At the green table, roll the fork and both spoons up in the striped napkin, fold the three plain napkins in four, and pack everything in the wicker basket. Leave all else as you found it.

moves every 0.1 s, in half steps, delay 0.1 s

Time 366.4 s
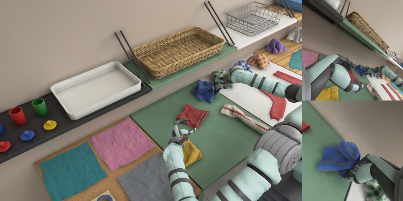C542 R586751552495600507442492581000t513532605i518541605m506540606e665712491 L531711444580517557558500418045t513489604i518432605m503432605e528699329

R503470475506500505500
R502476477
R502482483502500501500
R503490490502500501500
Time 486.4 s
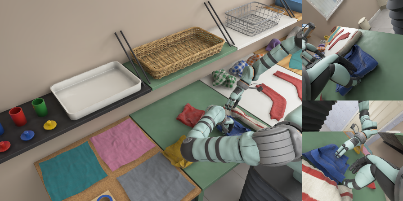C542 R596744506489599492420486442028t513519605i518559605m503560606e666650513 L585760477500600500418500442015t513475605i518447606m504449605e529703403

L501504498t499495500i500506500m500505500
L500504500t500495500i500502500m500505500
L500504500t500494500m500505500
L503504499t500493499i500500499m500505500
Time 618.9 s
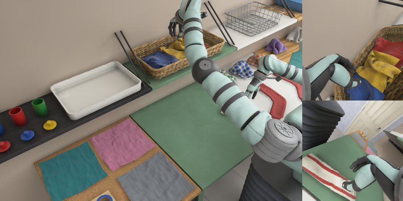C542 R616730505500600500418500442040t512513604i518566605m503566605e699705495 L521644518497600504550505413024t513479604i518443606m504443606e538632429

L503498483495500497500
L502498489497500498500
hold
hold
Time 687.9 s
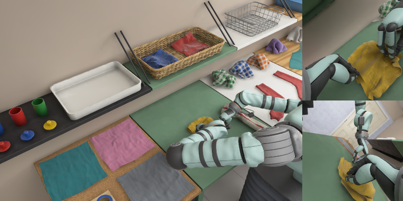C542 R576756480464591478422458453000t513530605i517542605m503539606e677723478 L551756468508598518560509421000t510463602i519461604m502459605e515692388

R500498500501500503500 L497504505
L499502502499498502500
L500500500499498502500
hold
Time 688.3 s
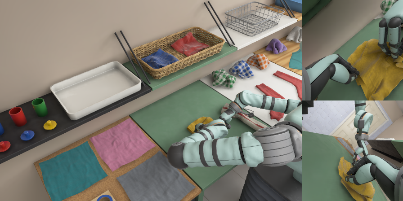C542 R576756480463590478423457453000t513530605i517542605m503539606e677724478 L551757469505598517562510422000t511462602i519460605m502459605e517693389

L501496498m500499501
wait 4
Li501498501
hold
hold
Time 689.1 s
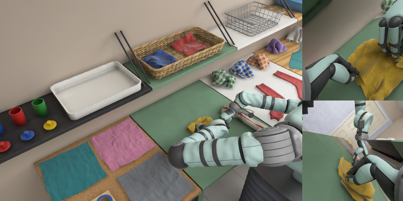C542 R576756480463590478423457453000t513530605i517542605m503539606e677723478 L551757469505599517562510422000t511462602i520460605m502458606e517693389

L501494498t499502500i500497501m499498500
L501492498499502502500t499513502i501490502m500489501
L502488497496504502500t499524502i501479502m499479502
L505486496495504501500t500524501i500477501m501479500e496486511
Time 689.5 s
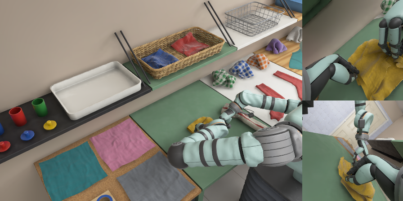C542 R576756480463590478423457453000t513530605i517542605m503539606e677724478 L551756469504599516561510421003t510468603i521454607m502451606e516692390

L507484495494504503500i499482499e496486514
L509484496493504505500t501507500i499489498e499488513
L512488495494506503500t501502500i498495497m501498499
L514494492496508502500t501500500i499498498
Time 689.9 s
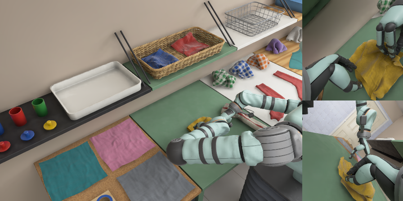C542 R576756480463590478423457453000t513530605i517542605m503539606e677723478 L552753468502599511558507419041t510488604i520435607m503434606e516690392

L517498491495508504500t501500500i499500499
L519498490495508504500
L521496487496508502500
L522496485495508501500t501499501i499501500
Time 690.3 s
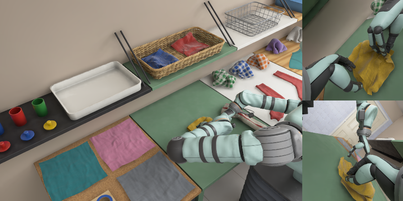C542 R576756480463590478423457453000t513530605i517542605m503539606e677723478 L556753466500600507553506415042t511488604i519434606m503434605e516690393

L523498488495508501500
L520498489496508502500
L518498489496506502500
L515500490497506501500
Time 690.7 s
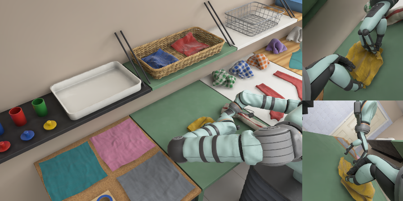C542 R576756480463590478423457453000t513530605i517542605m503539606e677723478 L560753463499600504548504412041t512487605i518435606m503434605e517691394

L512506491
L509514492e503508502
L507516492e505508503
L506514494e506510501
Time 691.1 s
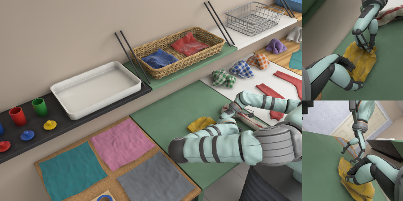C542 R576756480463590478423457453000t513530605i517542605m503539606e677724478 L562756462499600503546503411040t512487605i518435606m503434605e518692394

L505510496e504508500
L504506498e503504502
hold
hold
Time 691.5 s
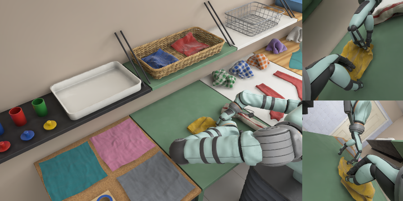C542 R576756480463590478423457453000t513530605i517542605m503539606e677724478 L563758461499600503546503411040t512487605i518435606m503434605e518693394

hold
L501498498
hold
L500500500
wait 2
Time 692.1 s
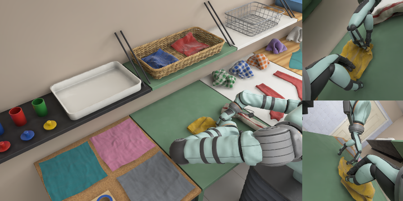C542 R576756480463590478423457453000t513530605i517542605m503539606e677724478 L563759461499600503546503411040t512487605i518435606m503434605e518694394

hold
L501498498
hold
L501498498
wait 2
L501500498502500501500
L500502500
L499502502503500502500
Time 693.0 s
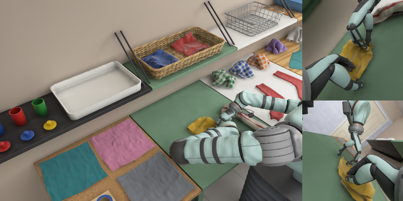C542 R576756480463590478423457453000t513530605i517542605m503539606e677724478 L563759461499600504546504411040t512487605i518435606m503434605e519694394

hold
hold
L500500500
hold
Lt501499499
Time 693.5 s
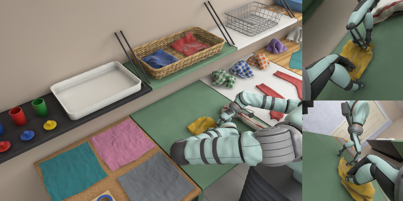C542 R576756480463590478423457453000t513530605i517542605m503539606e677724478 L563760462498600505546505411041t512488605i518435606m503434605e519694394

L501500498
L501502498
hold
Lt501498500
hold
hold
Lt502498501
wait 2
L500502500t501494500i500506500m500505500
L501502503t500495500
L500502504i500506500m500505500
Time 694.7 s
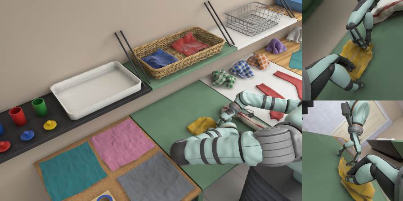C542 R576756480463590478423457453000t513530605i517542605m503539606e676724478 L563760462498600504546505411040t512487605i518436606m503435605e519694394

L497500505t501494500i500506500m500505500
Li500506500m500505500
L498500503t501494500i500506500m500505500
L498500503t500494500i500506500m500506500
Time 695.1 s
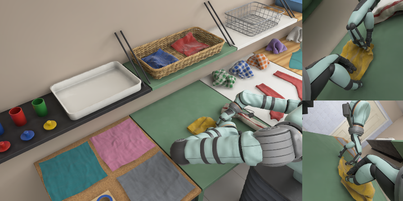C542 R576756480463590478423457453000t513530605i517542605m503539606e676724478 L562760463498600504546505411029t512485605i518445606m503442605e519694394

L498502503t500493500i500506500m500506500
L498500503t500493500i500507500m500506500
L497500505t500492499i500507499m500506499
L497502505t500492499i500507499m500506499
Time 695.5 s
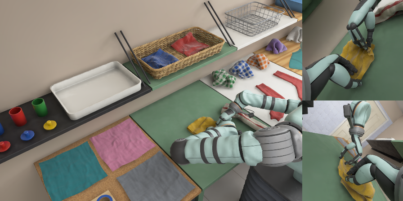C542 R576756480463590478423457453000t513530605i517542605m503539606e676724478 L562760464498600504546505411017t512480605i518452606m503449606e519694395

L498502503t500492499i500506499m500505500
L498500503i500505499m500504500
L498500503t501493500i500504499m500505500
L498500503t500494500i500503499m500505500
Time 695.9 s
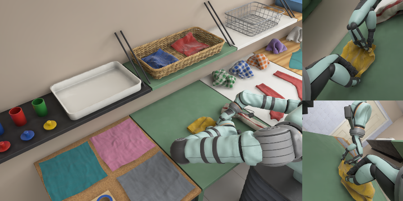C542 R576756480463590478423457453000t513530605i517542605m503539606e676724478 L561760464498600505546505411005t512474605i518459605m503455605e519694395

L498502503t500493500m500505500
L498502503t500492499m500505500
Lt500490499
Lt500489499
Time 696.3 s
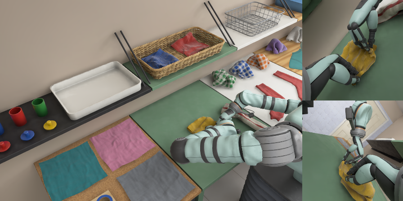C542 R576756480463590478423457453000t513530605i517542605m503539606e676724478 L561760465498600505546505411000t512472606i518460605m503460606e519694395

L500502500t501487496i499503499m501503498
Lt502480493i499509497m501506497
Lt503474489i498513494m501508495
Li498513494
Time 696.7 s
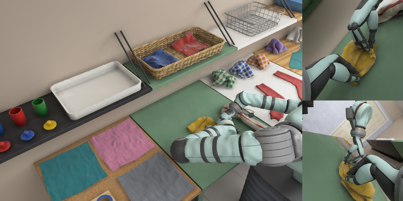C542 R576756480463590478423457453000t513530605i517542605m503539606e676724478 L561760465498600505546505411000t513470606i519460605m504461606e519694395

hold
L500498500501500503500m501507496
L498496499
L499492497503500502500
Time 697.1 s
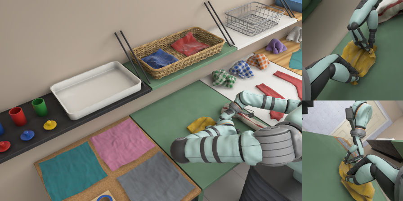C542 R576756480463590478423457453000t513530605i517542605m503539606e676724478 L561760466497600505546505411000t512469606i517460605m503462605e519694395

L501488498
L500486500503498502500
L497484501503498502500
L496486502503498502500
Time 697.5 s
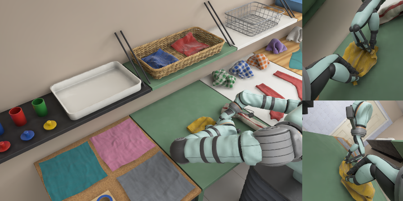C542 R576756480463590478423457453000t513530605i517542605m503539606e677724478 L560758466496600507546508412000t512469606i517460605m504462605e519694395

L496486502505498503500
L496488502505498503500
L495488504503498502500
L495490504503498502500
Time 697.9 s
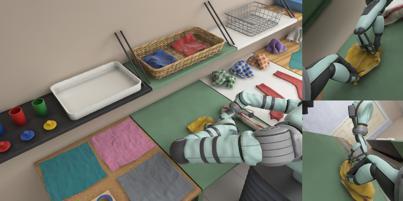C542 R576756480463590478423457453000t513530605i517542605m503539606e677724478 L559756467494599510547512413000t512469606i517460605m505462605e519694394

L495492504503498502500
L496494502503498502500
L499494502502498501500
hold
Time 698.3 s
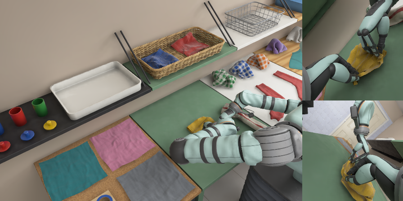C542 R576756480463590478423457453000t513530605i517542605m503539606e677724478 L558754468493599512548514414000t512469606i517460605m505462605e518694394

hold
L500498500
R499498497 L497498501502498501500
R498498496 L494496503503496502500
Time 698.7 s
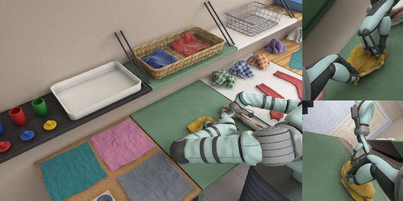C542 R576756480463590478423457453000t513530605i517542605m503539606e677724478 L558754468492599512549514414000t512469606i517460605m505462605e519694394

R497496498 L493496505503496502500
R497496498 L492496507503494502500
R497498498 L492496507504494500500
R497498498 L494498506503494502500e501500505
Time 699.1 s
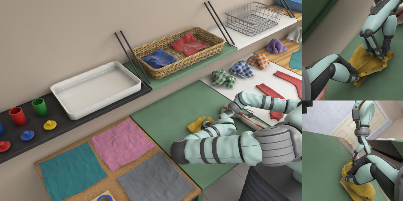C542 R575756480463590478423457453000t513530605i517542605m503539606e676724478 L556754470491599515552517416000t512469606i517460605m505462605e519694394

L495502504505496503500
R498498499 L495504504505496503500
L495504504505496503500
R499498497 L496504502505496503500
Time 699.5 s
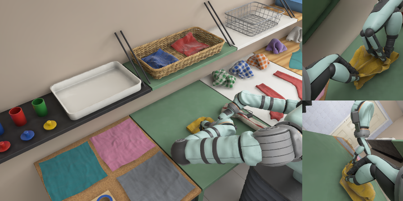C542 R574757480463590478423457453000t513530605i517542605m503539606e675724478 L554755471488598518555522419000t512469606i517460605m504462605e520696395

R499500497 L496506502505496503500
L497504501
L500502500502498501500
hold
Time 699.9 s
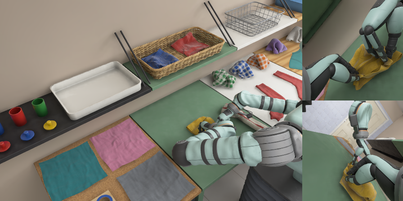C542 R574757480463590478423457453000t513530605i517542605m503539606e675724478 L553756472486597520556524421000t512469606i517460605m504462605e521697395

L501498498
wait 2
R500496500503502495500
R500494500505502491500t501511496i500497498m501501498
R503494499505502487500t500497499i501512502m500513500
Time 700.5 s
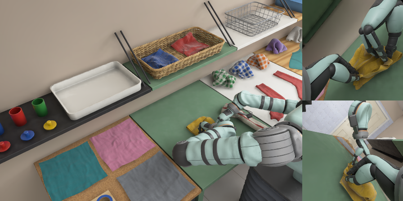C542 R574757480465591479422459453000t513530605i517542605m503539606e674723478 L553757472486597520556524421000t512469606i517460605m504462605e521698395

R503494499506504485500t500486500i501520501m500522500
R501492498508504486500t500482500i500520500m500523500
R501494498506502490500t500486500i500514499m500515500
R501496498503500495500
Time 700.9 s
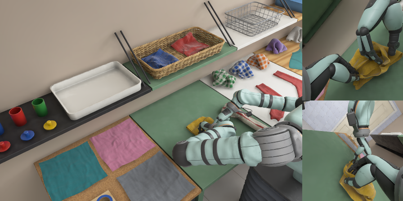C542 R574756480474595485417470453025t513520605i518558606m503558606e674721481 L553757472486597520556524421000t512469606i517460605m504462605e521698395

Rt500498500
hold
hold
hold
R501496498501504498500
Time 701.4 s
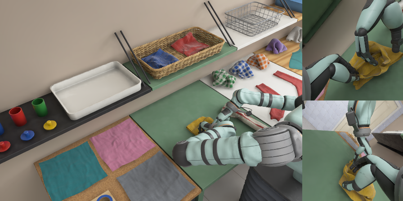C542 R574756480476596486416472453039t513514605i518565606m503565606e673721482 L553757472486597520556524421000t512469606i517460605m504462605e521698395

R501496498499508497500 L501498498500502500500
R501498498500512496500 L501498498500504500500
R499498497500518493500 L501496498501504498500
R499496497498522492500 L499496497502506497500
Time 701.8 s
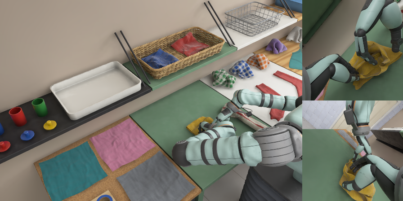C542 R574756480478597488412475459039t513514605i518565606m503565606e674721482 L553757472487597520555524420000t512469606i517460605m504462605e521697394

R499496497499526490500 L499498497502506497500
R501498498499528490500 L501498498504506498500
R502498497499528490500 L501496498504508498500
R502498497499526490500 L500496500501508498500
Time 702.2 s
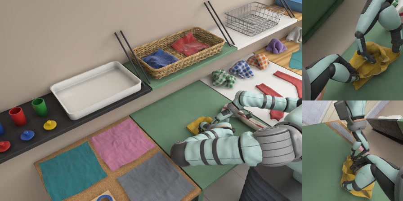C542 R574756480483598490404481478039t513514605i518565606m503565606e675722480 L553757472490597523552525418000t512469606i517460605m505462605e519696393

R501496498499526490500 L500496500501506498500
R501496498497528494500 L501496498502506497500
R501498498494528494500 L501498498500506496500
R501498498493528496500 L501498498500506496500
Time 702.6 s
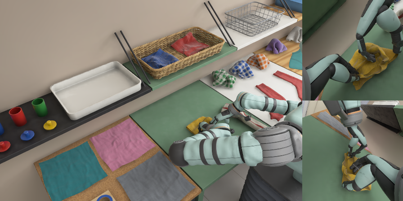C542 R574756480488599491401487499039t513514605i518565606m503565606e675724477 L553756472494597524548524416000t512469606i517460605m505462605e518694392

R503498499493528496500 L501498498500506496500
R504498500493528496500 L501496498500506496500e492484502
R503498499495528497500 L500496500500506496500
R503498499496528495500 L500496500500506496500
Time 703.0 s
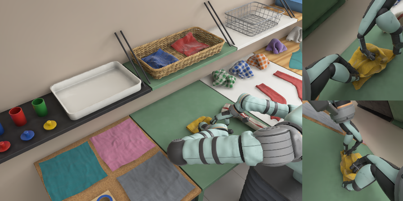C542 R575757480488599487403492524039t513514605i518565606m503565606e674728470 L553756472499597524544522413000t512469606i517460605m505462605e516690392

R503496499493528496500 L501498498499506495500
R505498499494528499500e490514464 L501498498499506495500
R505498499496528500500 L500496500500506496500
R505498499496528500500e498506480 L500496500500506496500
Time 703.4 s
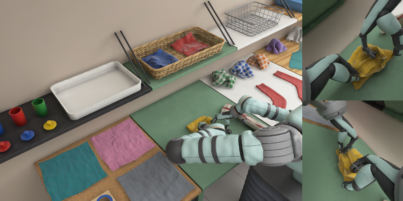C542 R575757480487598485411495545039t513514605i518565606m503565606e673731462 L553757472504597524541520411000t512469606i517460605m505462605e515688391

R503498499497528501500e502500497 L500496500500506496500
R504500500496528502500e503500499 L500496500499506497500
R505500499495528501500e503502499 L501498498499504497500
R505498499497524501500e501500503 L501498498500504496500
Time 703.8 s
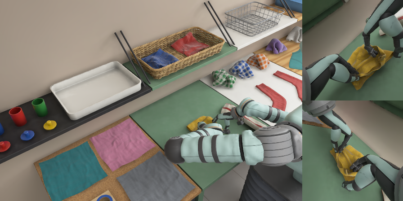C542 R576757480483597485421496561039t513514605i518565606m503565606e673731461 L553756472507597523538519409000t512469606i517460605m505461606e514687390

R504498500497522501500e501498505 L501498498499504497500
R503498499497516501500 L501498498499504497500
R503498499499508502500
L500496500
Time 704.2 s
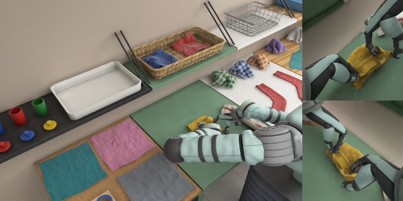C542 R576757480481597485431497572039t513514605i518565606m503565606e673731461 L553757472510597523536518408000t512469606i517460605m505461606e513686390

hold
R501496498500500500500
hold
Lt503476490
L504496498497500501500t502485494i500504498m499499498
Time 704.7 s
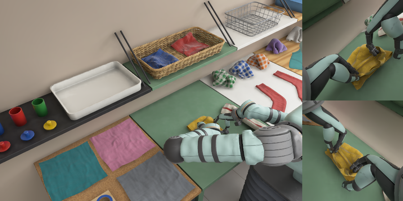C542 R576757480480597486431497572039t513514605i518565606m503565606e673732461 L553757472510597523536518408000t512469606i517460605m505461606e513686390

L505496496496500500500t501504498i501487501m499484500
L503496495495500497500t501517499i500479501m499476500
L503496495495500497500t501521500i500476500
L503496495496500500500t500516500m500486500
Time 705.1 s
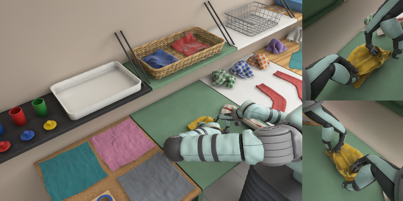C542 R576757480480597486431497572039t513514605i518565606m503565606e673732461 L553756471511597520536515408010t513472604i518450606m503448605e513684390

L504498493496500500500t500507500i500493500
L504498493494500499500i500498500
L503496495495500497500
L505496496495500497500
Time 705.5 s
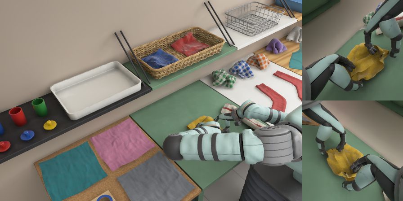C542 R576757480480597486431497572039t513514605i518565606m503565606e673732461 L554757470512598516536511407040t513487605i518434606m503435605e513683391

L505496496494500499500
L503496495494500499500
L503496495
L502496497498500499500
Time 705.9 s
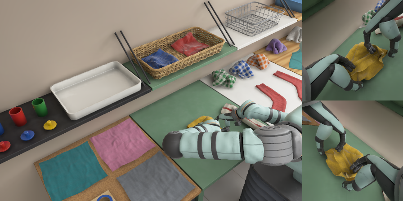C542 R576757480480597486431497572039t513514605i518565606m503565606e673732461 L554756469514598512537506407041t513488605i518434606m503434605e512682392

hold
hold
R501500498 L503500499
R501502498503500499500 L503504499
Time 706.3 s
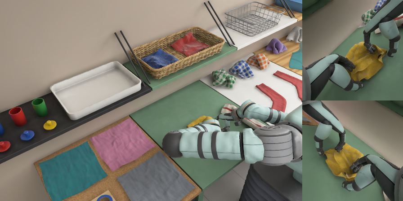C542 R576757480480597486431497572039t513514605i518565606m503565606e673732461 L554756469514598511537505407041t513488605i518434606m503434605e512681392

R501504498 L503506499
R501504498504500498500 L503508499
R501504498505500499500 L501506498
R501502498 L501504498
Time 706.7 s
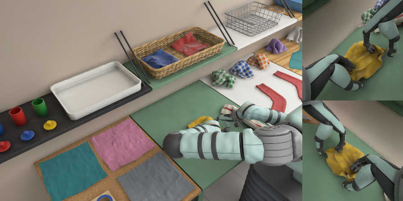C542 R576759480482598488431496572039t513514605i518565606m503565606e673732460 L554758469514598511536505407041t513488605i518434606m503434605e513683392

hold
hold
hold
R500500500 L501498498
L500500500
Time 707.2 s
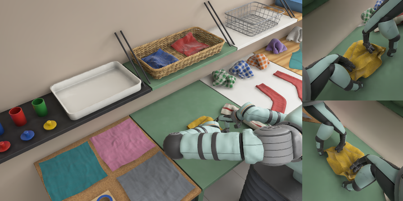C542 R576759480482598489431495572039t513514605i518565606m503565606e673732460 L554759469514598511537505407041t513488605i518434606m503434605e513683392

L502500501
R503498499 L503500499
R503500499
R501500498m501500500
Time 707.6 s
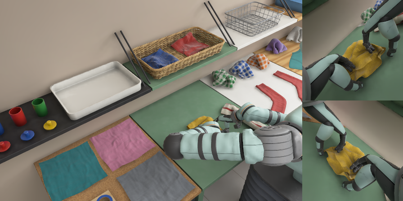C542 R576759480481598489431495572039t513514605i518565606m503565606e673732460 L554759469514598511537505407041t513488605i518434606m503435605e513684392

R501500498 L503500499
Rm501500500 L503502499
hold
Lm500499501
hold
Rm499500500
hold
L503498499
L503494499496500502500
L502490501m500499501
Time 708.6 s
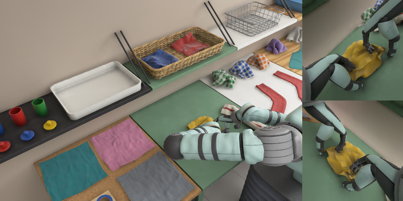C542 R576760480481598489431495572039t513514605i518565606m503565605e673732460 L554759469514598511537506407041t513488605i518434606m503434605e513684392

L502488501498500503500
L503488499
L503492499499500502500m500501500
Lm500501499
